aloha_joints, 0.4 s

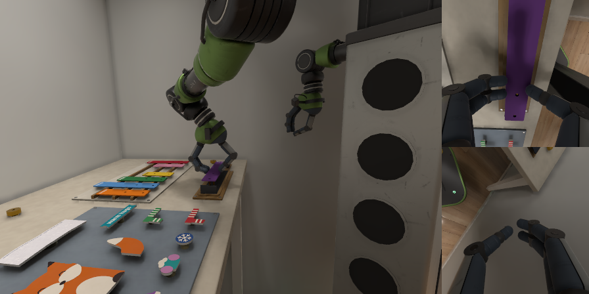R joints 1 -38 124 0 -94 -2, 277 -224 133, 53 0 -85, 85 0 53, 6, tips 0 -13 146, 12 11 147, -12 11 147. L joints -9 -14 93 33 -103 54, 295 124 37, -1 -2 -100, -72 -70 2, 27, tips 0 24 129, 12 -20 131, -12 -20 131. Torso joints 841. Base. Camera -231 466 218, 80 -57 -17, -58 -81 -3
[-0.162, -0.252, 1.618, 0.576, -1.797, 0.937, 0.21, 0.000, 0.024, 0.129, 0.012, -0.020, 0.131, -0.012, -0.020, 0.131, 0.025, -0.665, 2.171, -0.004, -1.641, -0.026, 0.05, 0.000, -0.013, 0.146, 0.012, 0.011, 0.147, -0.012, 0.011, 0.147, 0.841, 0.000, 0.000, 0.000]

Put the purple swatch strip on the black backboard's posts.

[-0.163, -0.243, 1.574, 0.572, -1.768, 0.919, 0.09, 0.000, 0.016, 0.126, 0.012, -0.014, 0.128, -0.012, -0.014, 0.128, 0.025, -0.665, 2.171, -0.004, -1.641, -0.026, 0.05, 0.000, -0.013, 0.146, 0.012, 0.010, 0.146, -0.012, 0.010, 0.146, 0.841, 0.000, 0.000, 0.000]
